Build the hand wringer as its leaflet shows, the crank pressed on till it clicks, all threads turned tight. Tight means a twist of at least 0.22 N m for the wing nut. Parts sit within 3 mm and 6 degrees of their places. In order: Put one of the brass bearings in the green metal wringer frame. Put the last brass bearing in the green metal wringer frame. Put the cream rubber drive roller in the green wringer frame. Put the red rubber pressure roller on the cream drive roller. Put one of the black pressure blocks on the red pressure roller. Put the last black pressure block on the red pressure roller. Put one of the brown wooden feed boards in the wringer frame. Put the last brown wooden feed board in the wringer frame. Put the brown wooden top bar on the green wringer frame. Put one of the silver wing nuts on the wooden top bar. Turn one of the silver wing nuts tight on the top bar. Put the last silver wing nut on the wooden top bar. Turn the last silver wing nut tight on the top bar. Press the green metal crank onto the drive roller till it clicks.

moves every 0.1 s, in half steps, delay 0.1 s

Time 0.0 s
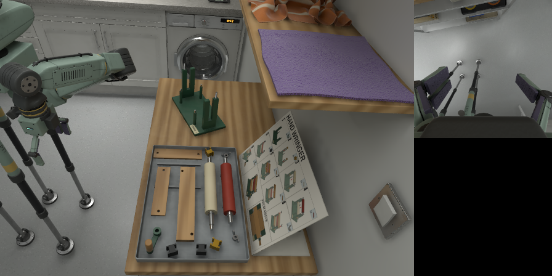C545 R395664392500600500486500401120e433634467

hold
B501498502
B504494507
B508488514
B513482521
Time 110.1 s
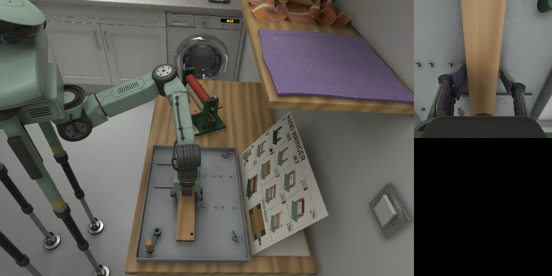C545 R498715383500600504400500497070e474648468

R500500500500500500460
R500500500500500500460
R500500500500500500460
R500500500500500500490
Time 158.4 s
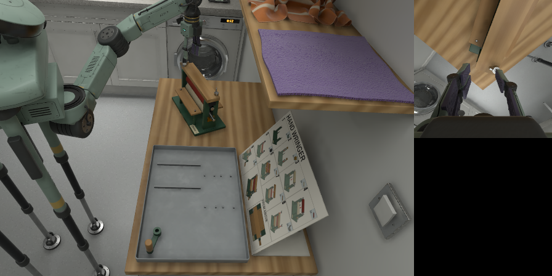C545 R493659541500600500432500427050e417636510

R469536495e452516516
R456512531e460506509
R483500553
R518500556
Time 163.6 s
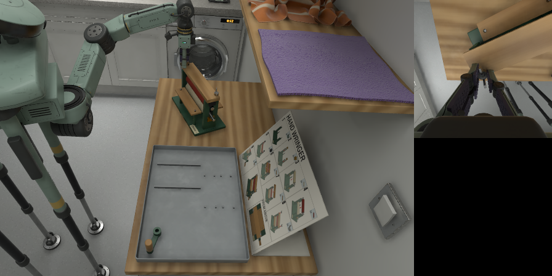C545 R486669537500600500490500400016e403636512

R500500500500602500500
R500500500500600500500e501514504
R499500501501580499500
R499500501500562500500
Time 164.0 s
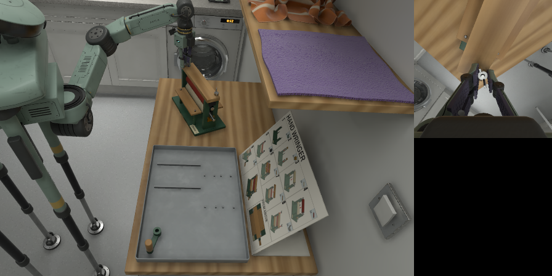C545 R486670537500600500433500426016e404638513

R501500501500548500500e500504500
R500500500500542500500
R500500500500542500500
R500500500500542500500
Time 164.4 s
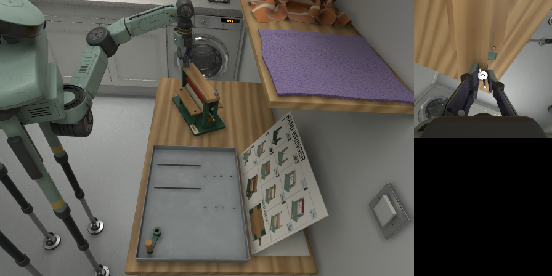C545 R486670537500600500409500459016e404640514

R500500500500542500500
R500500500500542500500e497502500
R500500500500542500500
R500500500500532500500
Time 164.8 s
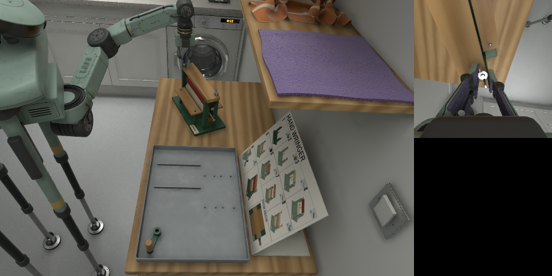C545 R486670537500600500401500488016e405641514

R500500500500522500500
R500500500500494500500
hold
hold
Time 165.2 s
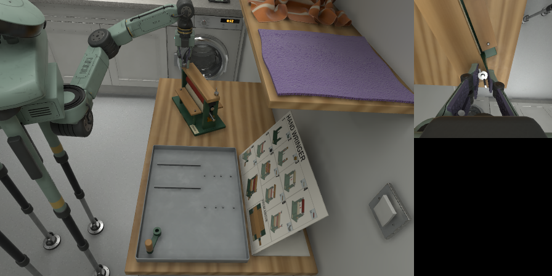C545 R486670537499600500400499491016e405641514

hold
hold
R500500500500498500534
hold
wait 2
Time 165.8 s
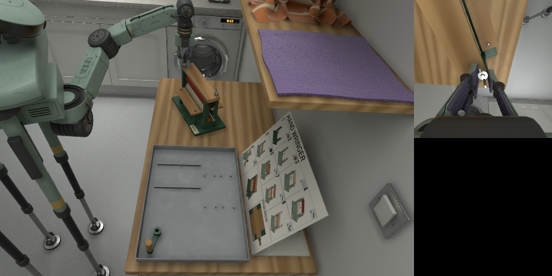C545 R486669537499600500401499490023e405641514

hold
hold
hold
hold
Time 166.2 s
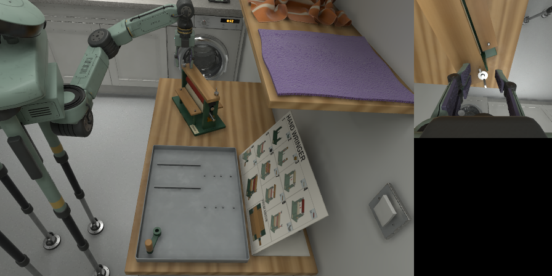C545 R486669537499600500401499489051e405641514

hold
hold
R500486500
R499470496500500500487
R498456483
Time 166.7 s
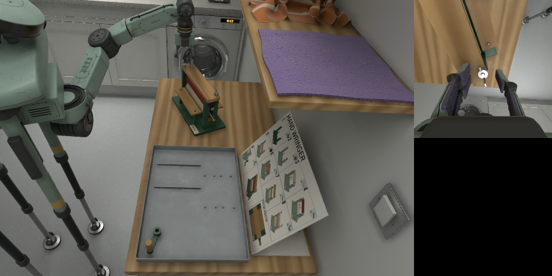C545 R486667537500600500401500489050e405641514

R499452469497502500500e503472489
R499466442494504500500e493480493
R498488416492506500500e485490498
R497510395490506498500e470486497
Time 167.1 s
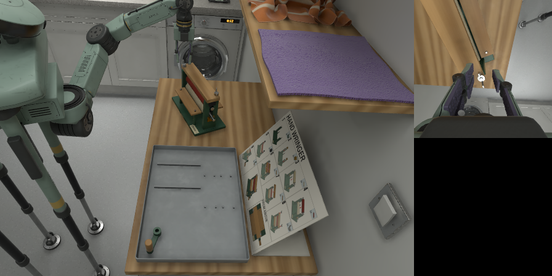C545 R485659524500600497400500492037e404636512

R494524379489506499500e469490498
R493530372487508501500e480506505
R496534375487508501500e493516507
R496536372487508501500e498516507
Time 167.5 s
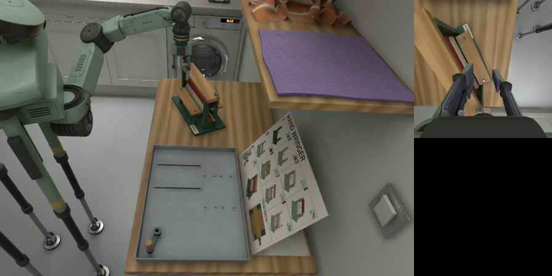C545 R484666498500599490400500498037e400636512

R493536372486506499500e505516506
R493536372486506499500e512516505
R494538374487508501500
R496538372487508501500
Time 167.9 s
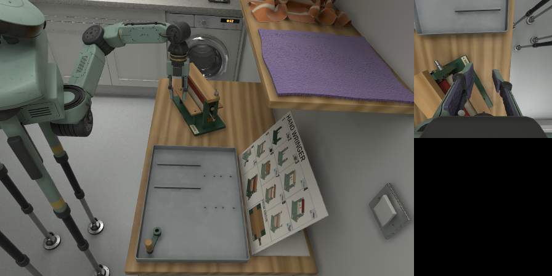C545 R483674470499598482400500503037e403639513

R494536374487508501500
R494536374487508501500
R496536372486508499500e556512493
R496536372486506499500e557506489
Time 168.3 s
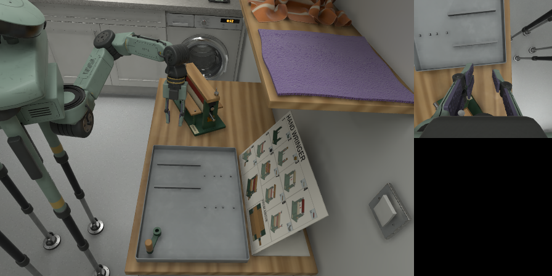C545 R482681443497597474400500509037e414642513

R493538372487506501500e568506483
R495538371487508501500e576508477
R496536372487508501500e581506471
R494536374486506502500e583506464
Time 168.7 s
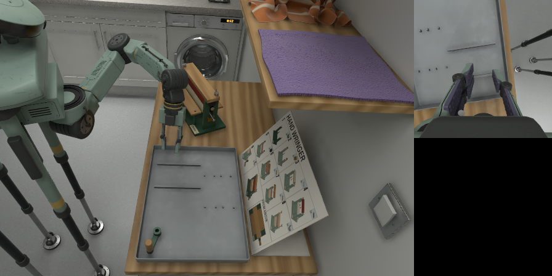C545 R481689418495594467401500514037e426642509

R494536374486506502500e585506457
R495536371487508501500e589506447
R495536371487508501500e590506436
R494536374487506501500e586512431
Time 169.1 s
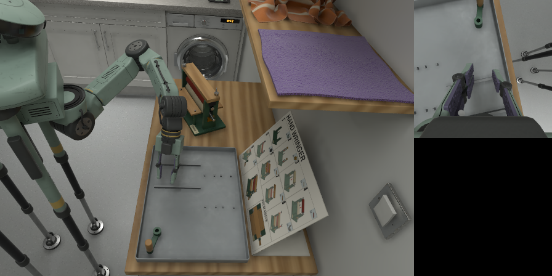C545 R479696391491591460402499519037e445643499

R494536376487506501500e582514427
R495536389490506501500e572518430
R495538405490506501500e559518434
R498530438e536514457
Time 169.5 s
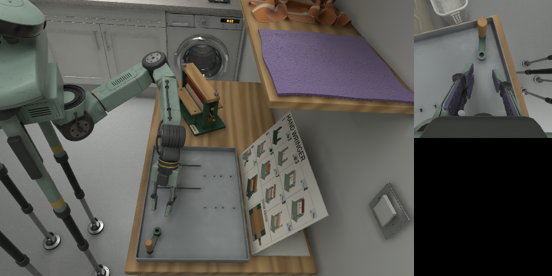C545 R478705363487588453403499525037e466646480

R499520466e520510477
R499510484497500500500e508504491
R500504494497500500500e501504499
hold
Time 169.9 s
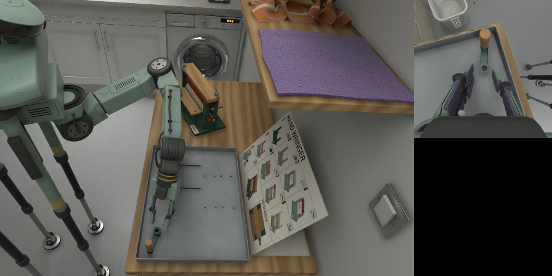C545 R478708359487587452403500525037e469647477

hold
R497506497
R493516493
R492524488
